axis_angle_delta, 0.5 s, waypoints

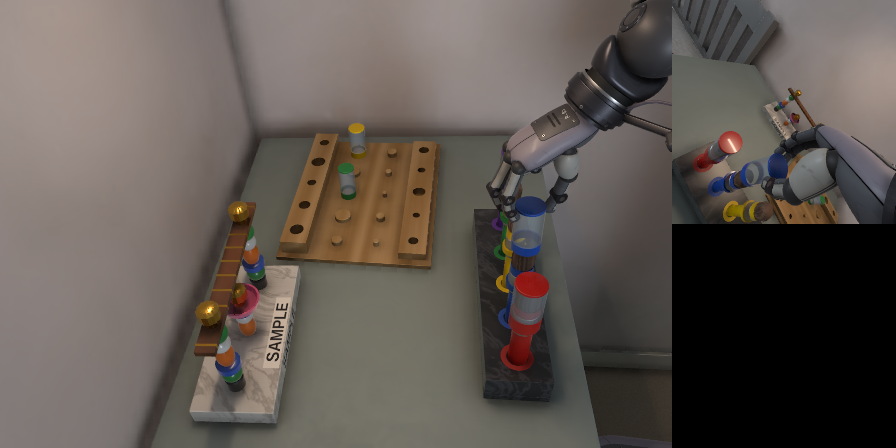R 399 -12 245, 0 0 -100, 96 28 0, 27, tips 13 19 104, 20 59 105, 5 59 105, -8 36 47. Base. Camera 475 486 687, 21 -70 -68, -98 -19 -10

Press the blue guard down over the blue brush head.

position: 0.0 0.0 -2.3; rotation: -0.96 -0.27 0.00 2.8; gripper: 1.1; thumb: 0.2 2.3 -0.7; index: -0.1 -1.1 -0.3; middle: -0.1 -1.2 -0.4; ring: 0.0 0.0 0.0
base: 0.0 0.0 0.0
